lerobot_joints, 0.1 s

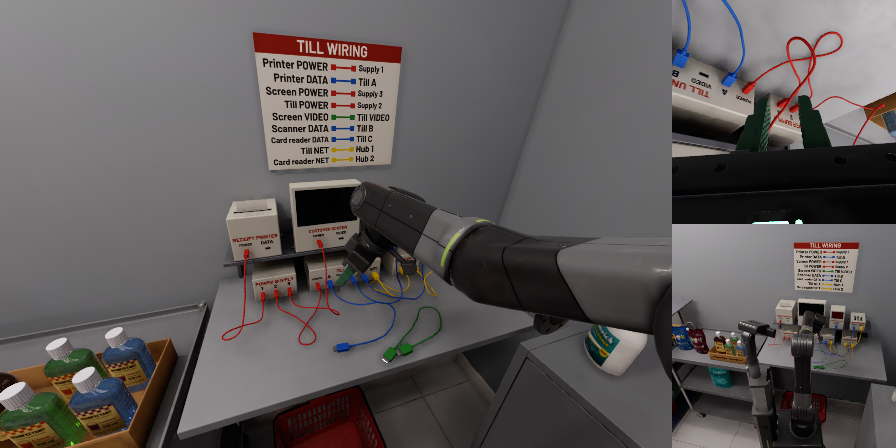R joints -80 9 83 22 66 -46, 122 457 1084, -27 43 -86, -85 -52 1, 27. Torso joints 350. Base. Head 60 24. Camera -124 81 1426, 46 79 -41, 86 -51 0
{"j1.pos": -80.4, "j2.pos": 9.0, "j3.pos": 82.9, "j4.pos": 21.6, "j5.pos": 65.8, "j6.pos": -45.9, "grip.pos": 24, "t1.pos": 350.0, "forward.pos": 0.0, "left.pos": 0.0, "turn_left.pos": 0.0, "pan.pos": 59.6, "tilt.pos": 24.0}

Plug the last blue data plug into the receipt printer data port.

{"j1.pos": -76.5, "j2.pos": 10.3, "j3.pos": 85.3, "j4.pos": 27.4, "j5.pos": 70.5, "j6.pos": -65.9, "grip.pos": 24, "t1.pos": 350.0, "forward.pos": 0.0, "left.pos": 0.1, "turn_left.pos": 0.0, "pan.pos": 59.5, "tilt.pos": 24.1}
